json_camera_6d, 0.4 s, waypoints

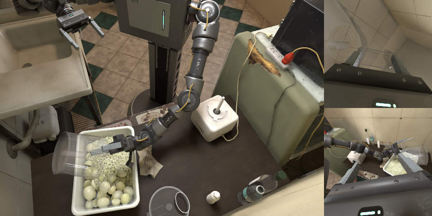R -285 -266 806, 66 75 0, -64 57 -51, 110. L -232 157 761, -68 5 -73, 68 -32 -66, 80. Camera 1056, 3 -54 -84
{"right": {"position": [-0.285, -0.266, 0.806], "rotation": [0.388, -0.337, -0.858, -0.643, 0.568, -0.514], "gripper": 0.110}, "left": {"position": [-0.232, 0.157, 0.761], "rotation": [0.263, 0.947, -0.183, 0.681, -0.316, -0.660], "gripper": 0.080}}

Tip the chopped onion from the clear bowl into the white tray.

{"right": {"position": [-0.285, -0.267, 0.806], "rotation": [0.389, -0.337, -0.857, -0.643, 0.568, -0.515], "gripper": 0.110}, "left": {"position": [-0.232, 0.156, 0.760], "rotation": [0.259, 0.949, -0.181, 0.689, -0.313, -0.654], "gripper": 0.070}}
